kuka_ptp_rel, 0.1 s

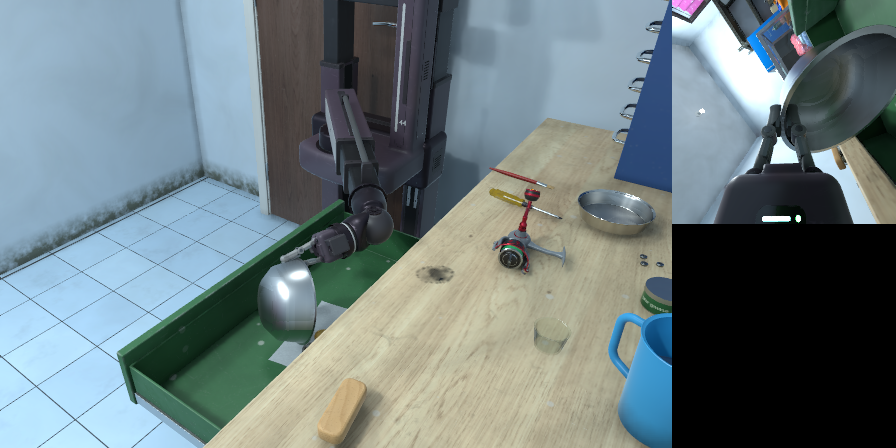R joints -40 93 86 -86 -61 29, 734 359 830, 93 -35 -6, 13 49 -86, 4. Torso joints 341. Camera 1321 876 1395, -69 -49 -53, -58 82 0

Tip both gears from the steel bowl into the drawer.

PTP_REL {A1 -0.27, A2 0.2, A3 0.2, A4 -0.88, A5 -0.51, A6 0.42}
GRIP(0.0)
